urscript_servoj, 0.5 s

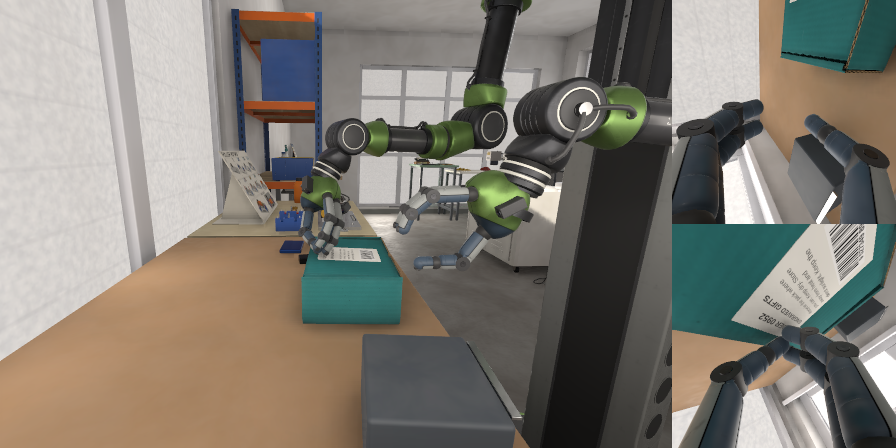R joints 3 2 90 1 -59 -109, 566 -153 99, 26 62 -75, -52 74 43, 0, tips 0 -3 145, 12 7 147, -12 5 146. L joints -23 -14 109 0 -73 0, 502 44 151, 81 -35 -47, -43 18 -88, 41, tips 0 30 146, 12 -29 147, -12 -29 147. Torso joints 808. Base. Camera 769 383 271, -39 -89 -22, -92 40 1
servoj([0.0446, 0.0265, 1.5682, 0.0235, -1.0364, -1.8988]) # right
rq_move(255) # right
set_thumb([0.000, -0.003, 0.145]) # right
set_index([0.012, 0.007, 0.147]) # right
set_middle([-0.012, 0.005, 0.146]) # right
servoj([-0.3963, -0.2421, 1.8971, 0.0015, -1.2674, -0.0073]) # left
rq_move(172) # left
set_thumb([0.000, 0.030, 0.146]) # left
set_index([0.012, -0.029, 0.147]) # left
set_middle([-0.012, -0.029, 0.147]) # left
set_torso([0.808])
set_base([0.000, 0.000, 0.0000])

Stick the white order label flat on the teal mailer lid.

servoj([0.0915, -0.1228, 1.7192, 0.0463, -1.0367, -1.9509]) # right
set_thumb([0.000, -0.002, 0.144]) # right
set_index([0.012, 0.002, 0.145]) # right
set_middle([-0.012, 0.005, 0.145]) # right
servoj([-0.3958, -0.2440, 1.9004, 0.0019, -1.2689, -0.0075]) # left
set_base([0.000, 0.000, -0.0002])
